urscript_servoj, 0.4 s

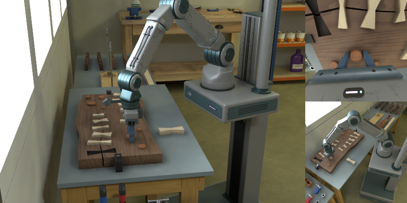R joints -17 46 5 94 -6 41 41, 580 191 54, 0 -1 -100, -28 -96 1, 45. Torso joints 574. Base. Camera 1081 1448 723, -40 -84 -36, -90 43 0
servoj([-0.2912, 0.8054, 0.0888, 1.6358, -0.1066, 0.7096, 0.7217])
rq_move(151)
set_torso([0.574])
set_base([0.000, 0.000, 0.0000])

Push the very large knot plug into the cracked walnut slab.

servoj([-0.2746, 0.7821, 0.1125, 1.6374, -0.1267, 0.7325, 0.7367])
set_torso([0.575])
set_base([0.000, 0.000, 0.0003])
